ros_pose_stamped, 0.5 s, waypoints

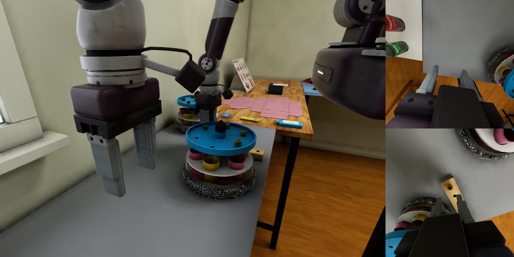R 447 -137 98, -1 0 -100, -26 -96 0, 34. L 384 340 212, 0 0 -100, -1 -100 0, 55. Base. Camera 209 515 370, 39 -84 -38, -91 -42 -1
right_pose: {position: {x: 0.4466, y: -0.1372, z: 0.0982}, orientation: {x: 0.991, y: -0.133, z: -0.006, w: 0.000}}
right_gripper: {position: 0.0340}
left_pose: {position: {x: 0.3838, y: 0.3399, z: 0.2117}, orientation: {x: -1.000, y: 0.007, z: -0.001, w: 0.000}}
left_gripper: {position: 0.0549}
base: {forward: 0.0000, left: 0.0000, turn_left: 0.000}

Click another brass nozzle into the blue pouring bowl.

right_pose: {position: {x: 0.4618, y: -0.1393, z: 0.0620}, orientation: {x: 0.991, y: -0.133, z: 0.000, w: 0.001}}
left_pose: {position: {x: 0.3835, y: 0.3399, z: 0.2115}, orientation: {x: -1.000, y: 0.007, z: 0.000, w: 0.000}}
